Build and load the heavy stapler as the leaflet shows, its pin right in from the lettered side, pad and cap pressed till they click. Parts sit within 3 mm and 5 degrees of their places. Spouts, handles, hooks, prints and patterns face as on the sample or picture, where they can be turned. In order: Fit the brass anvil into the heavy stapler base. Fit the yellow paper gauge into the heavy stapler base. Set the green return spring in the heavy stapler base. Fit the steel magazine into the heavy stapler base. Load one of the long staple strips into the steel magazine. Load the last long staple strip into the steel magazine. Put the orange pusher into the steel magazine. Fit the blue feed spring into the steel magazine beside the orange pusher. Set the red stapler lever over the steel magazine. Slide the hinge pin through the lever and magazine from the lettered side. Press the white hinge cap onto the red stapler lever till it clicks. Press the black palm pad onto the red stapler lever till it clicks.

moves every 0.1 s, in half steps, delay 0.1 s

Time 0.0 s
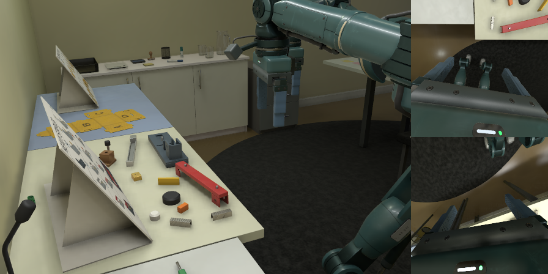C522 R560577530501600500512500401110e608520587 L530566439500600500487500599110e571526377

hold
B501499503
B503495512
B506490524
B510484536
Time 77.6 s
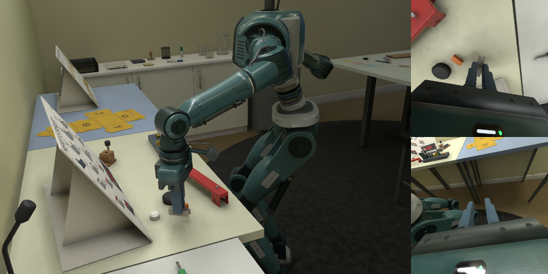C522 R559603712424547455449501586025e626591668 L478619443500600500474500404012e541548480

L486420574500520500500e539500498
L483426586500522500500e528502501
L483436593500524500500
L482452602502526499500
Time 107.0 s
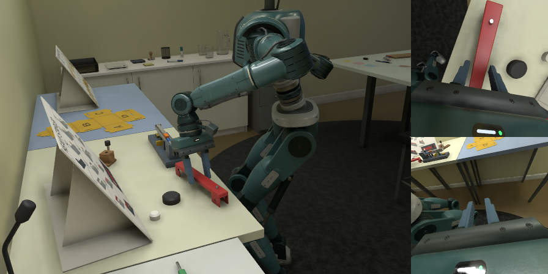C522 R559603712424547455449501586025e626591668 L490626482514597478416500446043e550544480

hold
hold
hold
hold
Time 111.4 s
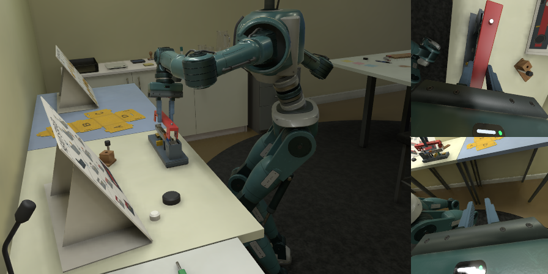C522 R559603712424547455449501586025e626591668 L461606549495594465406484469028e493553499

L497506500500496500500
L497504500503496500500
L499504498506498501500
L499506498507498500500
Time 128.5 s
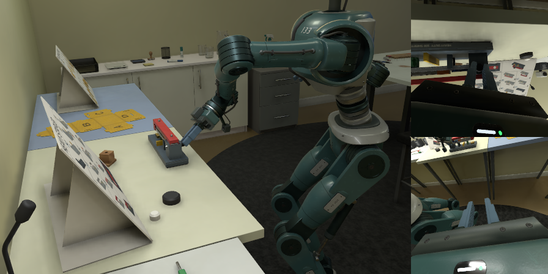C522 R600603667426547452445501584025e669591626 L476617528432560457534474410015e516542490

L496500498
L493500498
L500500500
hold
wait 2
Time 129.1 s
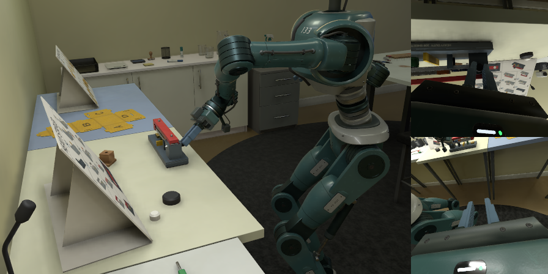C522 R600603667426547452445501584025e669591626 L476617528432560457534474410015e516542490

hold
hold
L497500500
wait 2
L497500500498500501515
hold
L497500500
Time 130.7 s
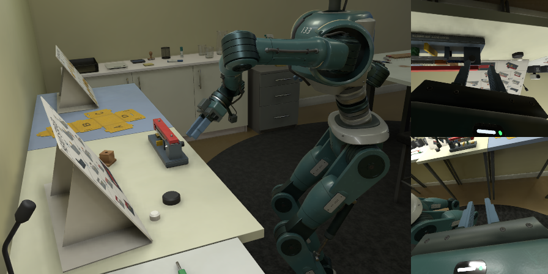C522 R600603667426547452445501584025e669591626 L482607524436566459539481410040e521537480

L481440436523486490500e557466414
L482452433524484489500e561480415
L479466430524484489500e560494427
L480478427523482490500
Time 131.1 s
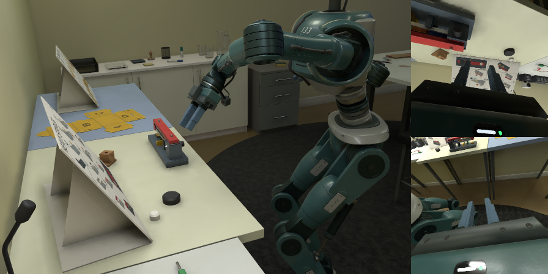C522 R600603667426547452445501584025e669591626 L479597510446577465548494412040e533532462

L480488427523482490500
L480496425522482489500
L479500423522482489500
L479502423520480487500
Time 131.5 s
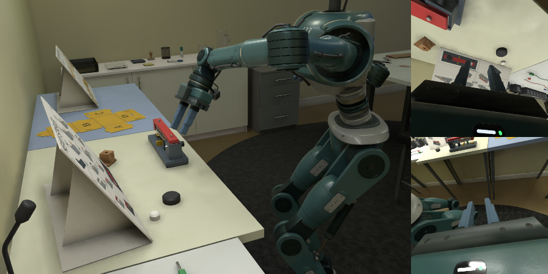C522 R600603667426547452445501584025e669591626 L474595495457586472558503419040e543535452

L479504423520478487500
L481504422520478487500e522506483
L479504420519478485500e514504489
L479508420519478485500e506504495
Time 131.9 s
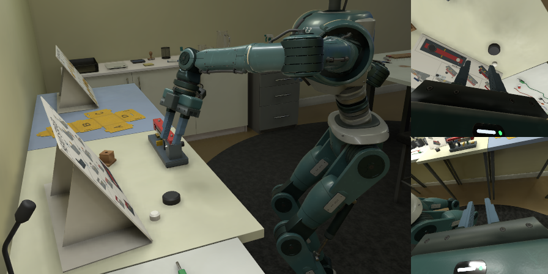C522 R600602667426547452445501584025e669591626 L470596478470593480571508430040e548537448

L481520422518478484500
L481532422518476484500
L482548423517476482500
L483568428517476482500
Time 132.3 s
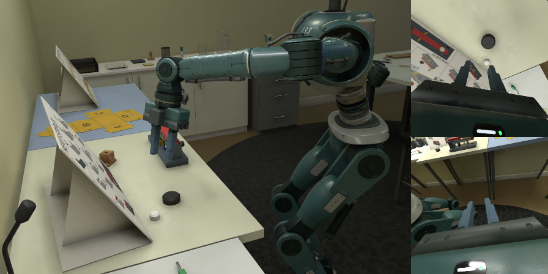C522 R600603667426547452445501584025e669591626 L466602462484598489583507444040e546539449

L483582435515476483500
L486582443512478486500
L489574453509482488500
L492556463506488491500
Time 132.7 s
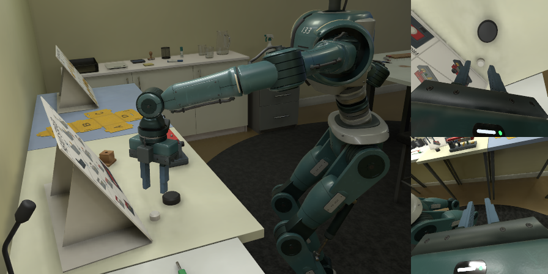C522 R600603667426547452445501584025e669591626 L463619450497600498591502458040e537547455

L495538476504492492500
L497520487502494496500
L498508494
hold
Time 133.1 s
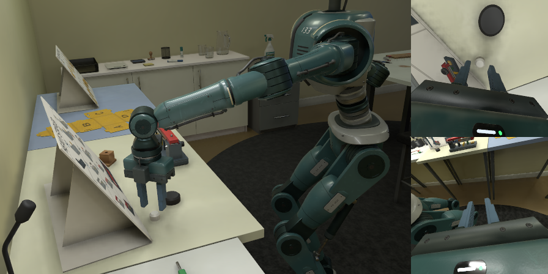C522 R600603667426547452445501584025e669591626 L462624447500600500593500462040e533551460

L500500500
hold
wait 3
L500510500
L501518502
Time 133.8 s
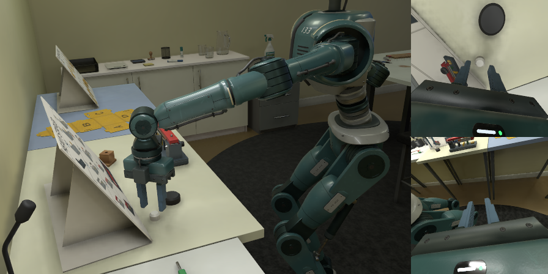C522 R600603667426547452445501584025e669591626 L462624447500600499593500462040e533551460

L501526502
L501526502
L501522502
L500516500
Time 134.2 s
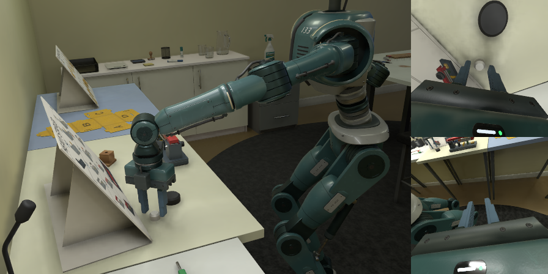C522 R600603667426547452445501584025e669591626 L462629447500600500593500462040e533554460

hold
hold
hold
L502500499500502500476
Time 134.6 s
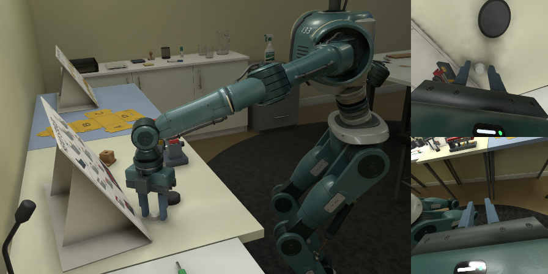C522 R600603667426547452445501584025e669591626 L462631447500600500593500462040e532554461

hold
hold
hold
hold
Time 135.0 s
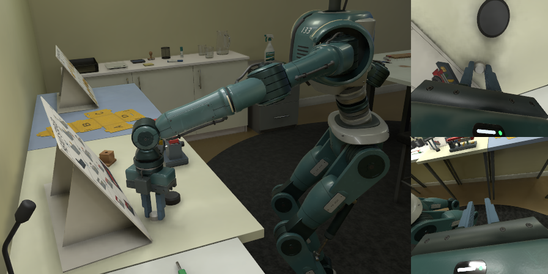C522 R600603667426547452445501584025e669591626 L462631447500600500592500461025e533554461

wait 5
L500486500
L500470503
L500446510500504500500
L500428523500508500500
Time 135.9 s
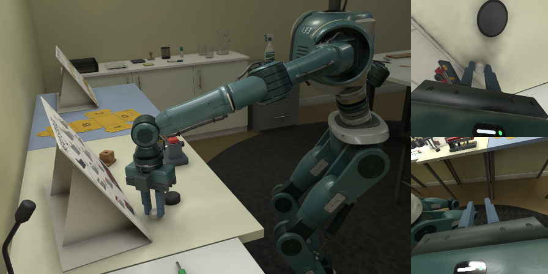C522 R600603667426547452445501584025e669591626 L462627447500600499592500461024e534551459

L502416539500516500500
L504414555502522499500e516452488
L507420568502528499500e514454492
L506430581502530499500
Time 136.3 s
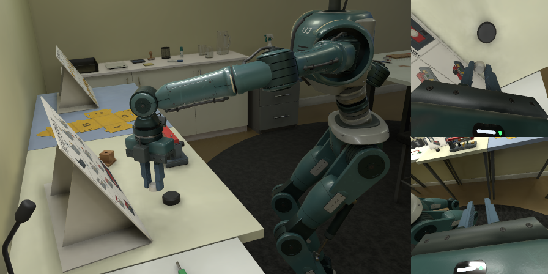C522 R600603667426547452445501584025e669591626 L463609456500600500586500450024e537542456

L506448591500534500500
L507464598500536500500
L509480604500536500500
L508492607502536499500
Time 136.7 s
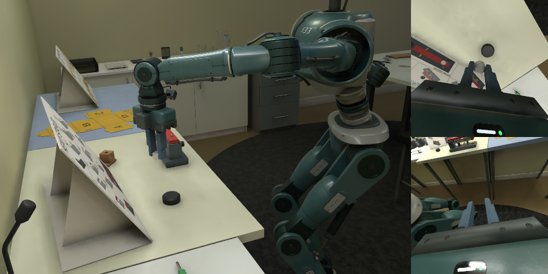C522 R600603667426547452445501584025e669591626 L465599475500600499571500430024e537537457

L510498608502536499500
L510502608502536499500
L510504608500534500500e471492535
L508506607500530500500e469490541
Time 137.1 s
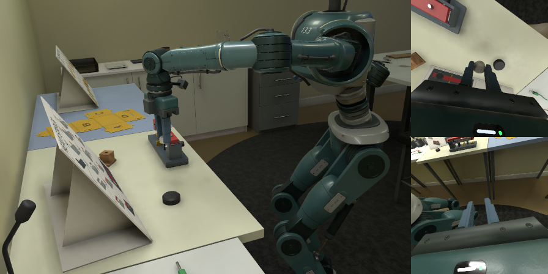C522 R600603667426547452445501584025e669591626 L467599498500600499551499414024e531536463

L509510604500524500500e468492544
L508514600502518499500
L507518588503510500500
L506518571
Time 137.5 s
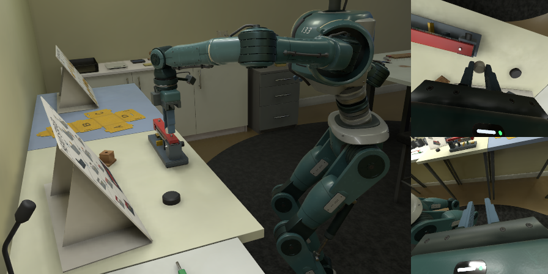C522 R600603667426547452445501584025e669591626 L469601519500600499536499407024e525536473

L505514546
L503508530
L501504514500500500500
hold
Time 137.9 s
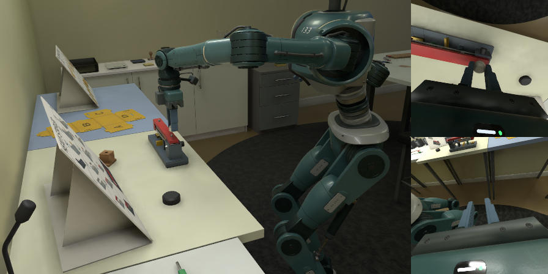C522 R600603667426547452445501584025e669591626 L470604528500600500536500407024e522537477

hold
hold
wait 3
L499502498
L496504498
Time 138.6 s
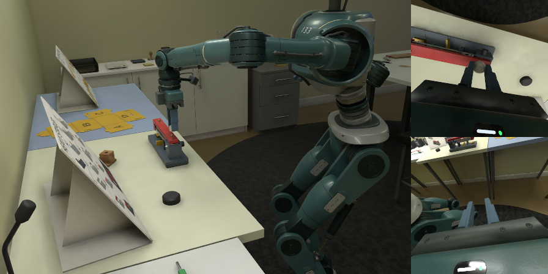C522 R600603667426547452445501584025e669591626 L469604528500600500535500406024e522537477

L493508498
L492510499
L493510498
L496510498500502500500
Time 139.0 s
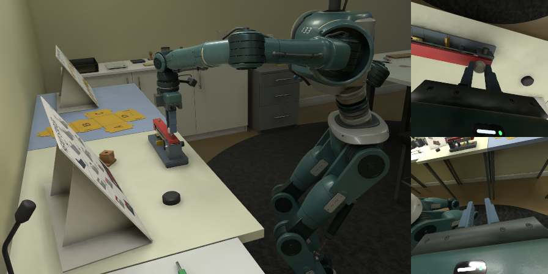C522 R600603667426547452445501584025e669591626 L468606528500600500535500407024e522538478

L497510500
L498510501
L500512500
L500512500
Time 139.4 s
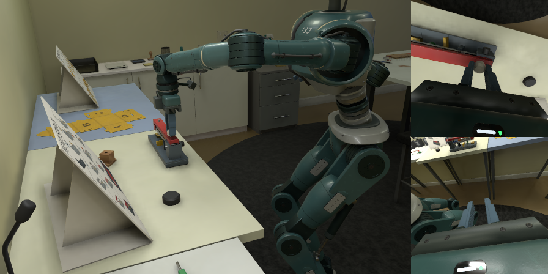C522 R600603667426547452445501584025e669591626 L468608528500600500535500406024e521539478

L500512500
L500512500
L500516500
L500520500
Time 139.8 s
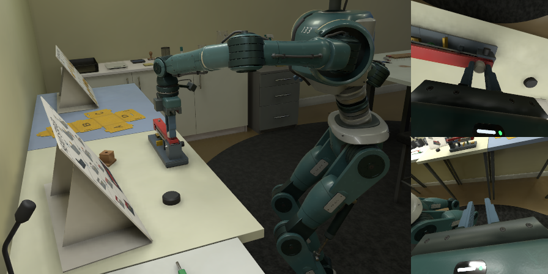C522 R600603667426547452445501584025e669591626 L468609528499600500535500406024e521539478

L502524499
L502530499
L502532499
L502538499
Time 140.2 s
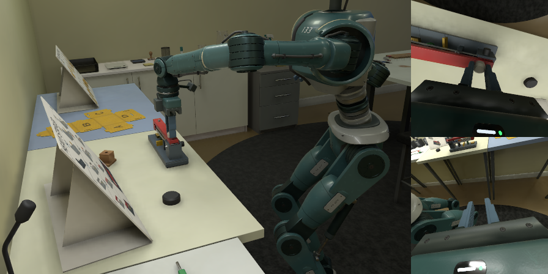C522 R600603667426547452445500584025e669591626 L468609528499600499535500406024e521540478

L502542499
L497504500
hold
hold
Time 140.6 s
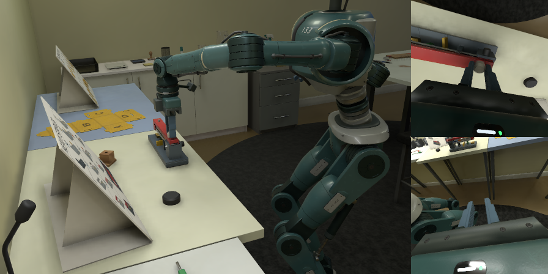C522 R600603667426547452445501584025e669591626 L468609528501600499535499406024e521540478

L499504498
hold
hold
L500500500500500500500
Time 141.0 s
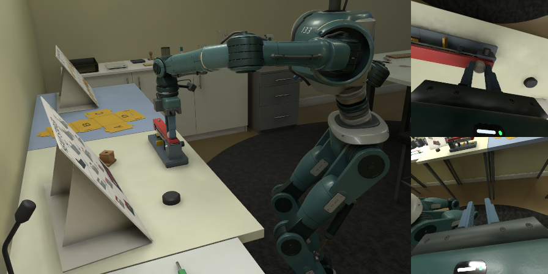C522 R600603667426547452445501584025e669591626 L468609528500600499535499406024e521540478

hold
hold
hold
L500500500500500500511
hold
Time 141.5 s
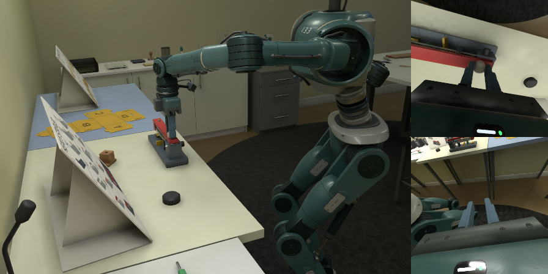C522 R600603667426547452445501584025e669591626 L468609528500600499535499406024e521539478

hold
hold
hold
L499492498
L500480497
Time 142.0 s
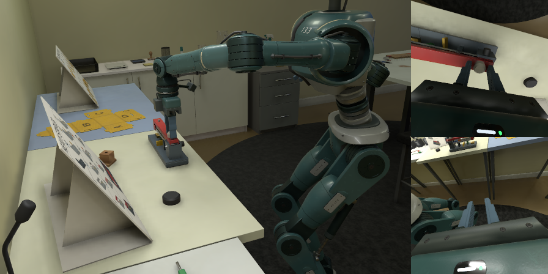C522 R600603667426547452445501584025e669591626 L468609528500600499535499406035e521539478

L502462486500498500500
L502450466500496500526
L503458435500492500500
L505480408502488499500
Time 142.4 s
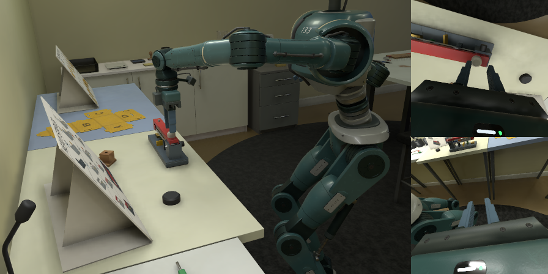C522 R600603667426547452445501584025e669591626 L468601523500600499536499407044e524536473

L506496390500486500500
L505500385500486500500
L507502387500486500500
L505504388500486500500
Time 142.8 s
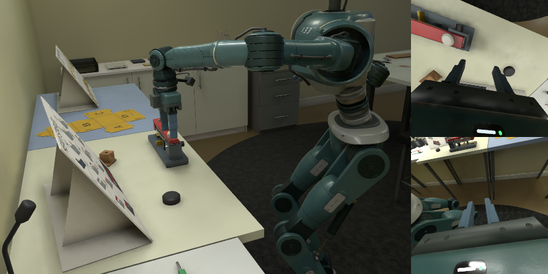C522 R600603667426547452445501584025e669591626 L469600501500600500545500411061e534537460

L506516390500486500500e538504461
L507530394499486498500e531512469
L507550407499486498500e526520475
L505572421498488501500
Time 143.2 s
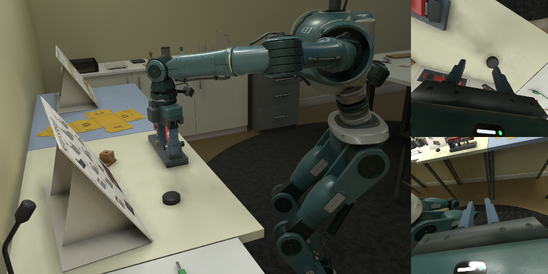C522 R600603667426547452445501584025e669591626 L470604478500600500554500416061e540540453

L502580443498490501500
L501576464500492500500
L501560482
L502542489500498500500
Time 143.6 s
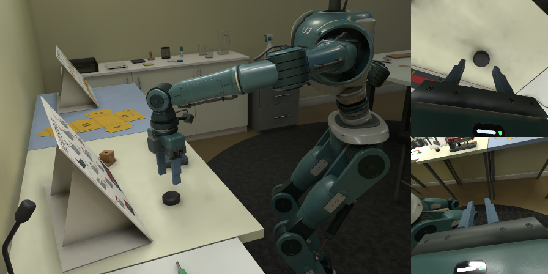C522 R600603667426547452445501584025e669591626 L471620468500600500560500420061e541546452

L501522494498498501500
hold
hold
hold
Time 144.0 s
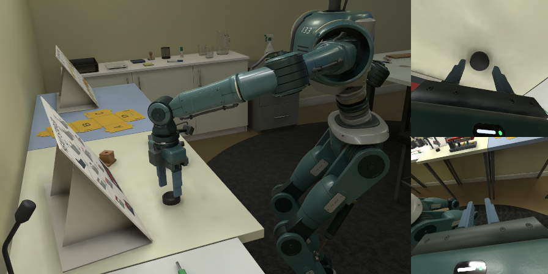C522 R600603667426547452445501584025e669591626 L471624467500600500561500421061e541547452

L500500500
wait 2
L501510502
L501520502502500499500
L503528500
L500528500
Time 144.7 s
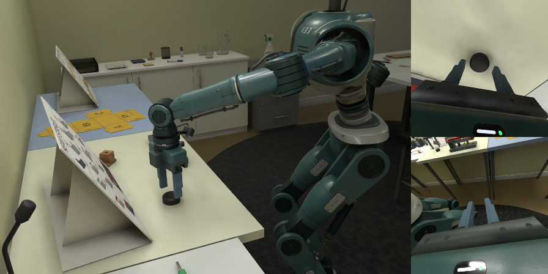C522 R600603667426547452445501584025e669591626 L471627467501600500561500421061e540548453

L500522500
L500516500
hold
hold
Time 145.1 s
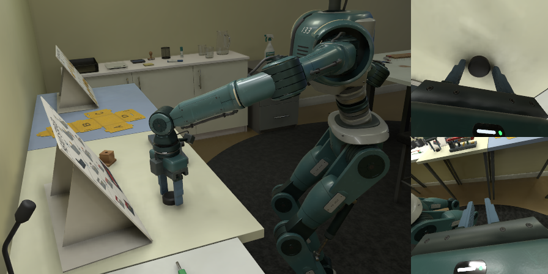C522 R600603667426547452445501584025e669591626 L471631467500600500561500421061e540550453

hold
L501500502500500500476
hold
L500500500
hold
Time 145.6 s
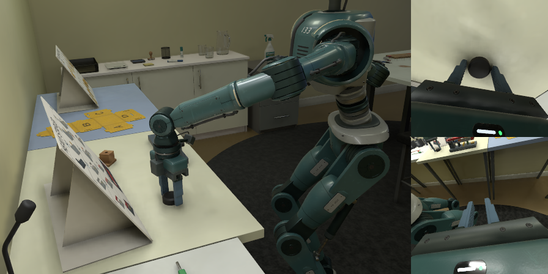C522 R600603667426547452445501584025e669591626 L471631467500600500561500421048e540550453

hold
hold
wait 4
L500484500
L498464504
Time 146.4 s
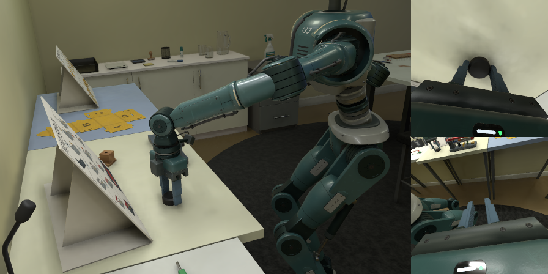C522 R600603667426547452445501584025e669591626 L471631467501600500561500421046e540549453

L496440518
L494424535
L490414553
L488414570e483462518
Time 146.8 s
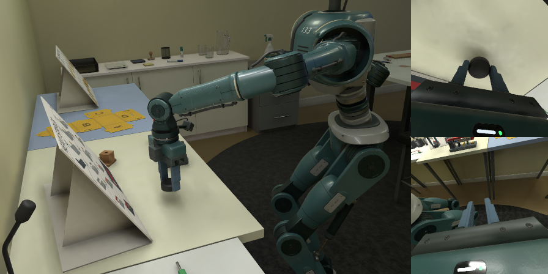C522 R600603667426547452445501584025e669591626 L470618472500600500561500421046e540544453

L484422585500496500500
L483434593500490500500
L483452603500486500500
L484468608500480500500
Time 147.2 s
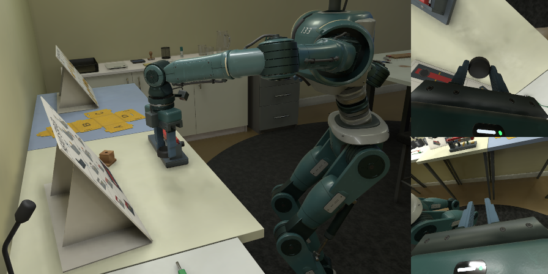C522 R600603667426547452445501584025e669591626 L467602490500600500564500423046e534538460

L482482612500476500500
L482492615502472499500
L480500616502470499500e456488574
L480500616501470502500
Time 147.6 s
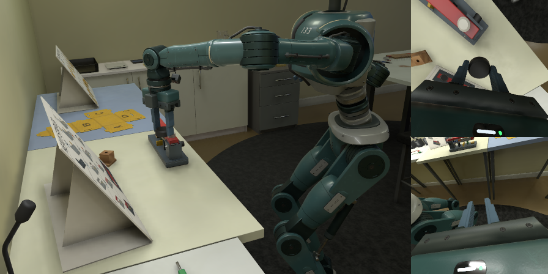C522 R600603667426547452445501584025e669591626 L464599513501600500577499436046e524536474

L482500615501472502500
L483502616500472500500
L482504615500470500500
L482506615500470500500
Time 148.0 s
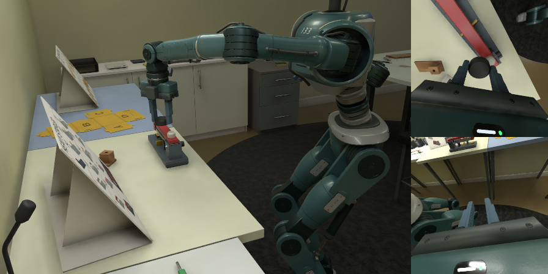C522 R600603667426547452445501584025e669591626 L460599537501600500589499454046e516536493

L482512612500470500500
L483516609500472500500
L486516597501476502500
L488516580501480502500
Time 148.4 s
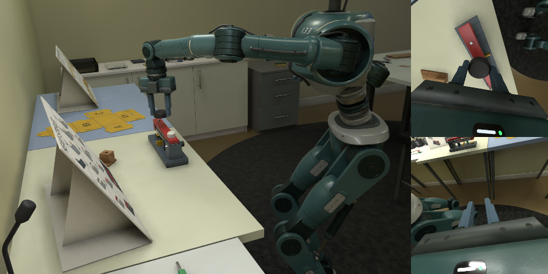C522 R600603667426547452445501584025e669591626 L456602560501600500596499474046e513540516

L491514554501484502500
L494508535500490500500
L497504515
hold
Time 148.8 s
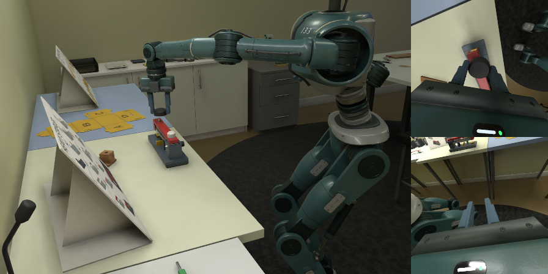C522 R600603667426547452445501584025e669591626 L454604571501600500599499483046e514544527

hold
hold
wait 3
L499500498
L498502494
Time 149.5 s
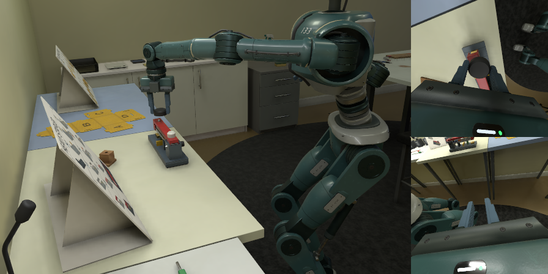C522 R600603667426547452445501584025e669591626 L454604571501600500599500483046e514544526

L497504490
L496504488
L497504490
L497504490
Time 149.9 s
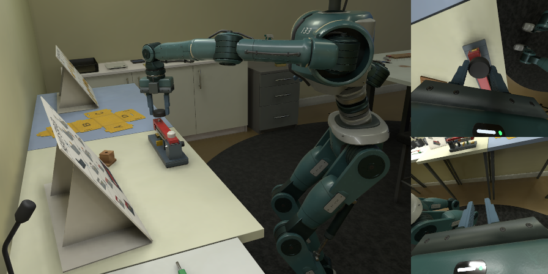C522 R600603667426547452445501584025e669591626 L454605569501600500599499483046e514544525

L499504488
L497506490
L497506492
L499508496
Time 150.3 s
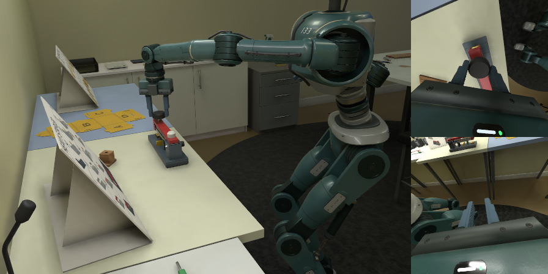C522 R600603667426547452445501584025e669591626 L453606567501600500599499483046e514544523

L500508497
L500510500
L500512500
L501512502
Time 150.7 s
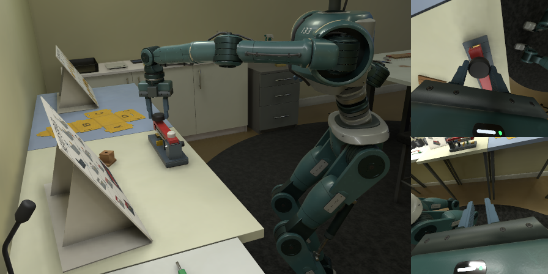C522 R600603667426547452445501584025e669591626 L453608567501600500599499483046e514545523

L500512500
L500510500
L500514500
L500518500
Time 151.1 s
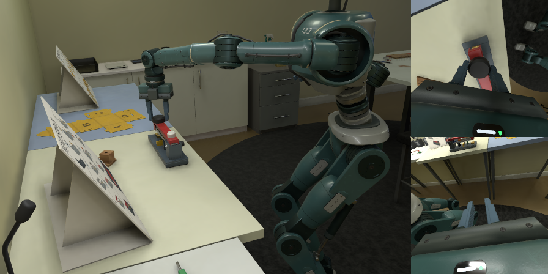C522 R600603667426547452445501584025e669591626 L453609567500600500599500483046e514546523

L500522500500500500500
L500528500
L500530500
L500536500
